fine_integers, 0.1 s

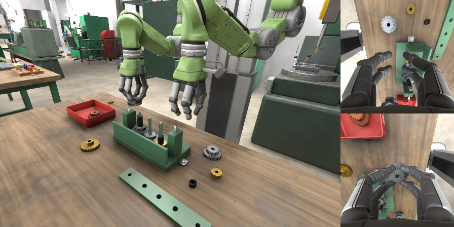R 424 -169 941, 0 0 -100, -100 1 0, 8, tips 20 -11 145, 18 13 145, -18 12 145, -18 -12 145. L 453 91 976, 1 -1 -100, 100 -1 1, 22, tips 18 19 146, 18 -19 146, -18 -20 147, -18 19 147. Base. Camera 832 311 1176, -72 -54 -44, -61 79 3
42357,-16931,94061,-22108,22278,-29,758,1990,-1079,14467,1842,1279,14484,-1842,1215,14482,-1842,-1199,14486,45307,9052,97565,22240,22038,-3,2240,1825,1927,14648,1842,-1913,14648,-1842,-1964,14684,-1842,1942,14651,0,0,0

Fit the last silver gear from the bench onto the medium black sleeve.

43954,-13884,97476,-22147,22296,30,0,1846,330,13763,1842,-935,13352,-1842,-971,13355,-1842,928,13430,43725,13347,95823,22321,22108,24,2235,1881,1993,14665,1842,-1901,14653,-1842,-2002,14648,-1842,1956,14679,3,-7,0
